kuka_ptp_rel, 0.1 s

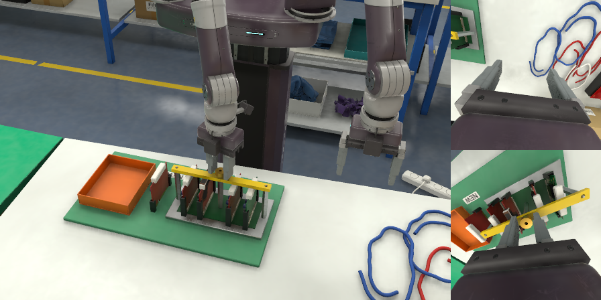R joints -35 55 27 70 0 29 49, 430 70 901, -1 -1 -100, 24 97 -1, 32. L joints 28 40 23 84 0 32 -28, 446 392 990, 0 0 -100, 0 100 0, 94. Torso joints 843. Base. Camera 1293 347 1678, -75 -23 -62, -30 96 0

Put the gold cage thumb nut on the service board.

R: PTP_REL {A1 -0.01, A2 -0.11, A3 0.10, A4 0.10, A5 -0.10, A6 -0.22, A7 4.21}
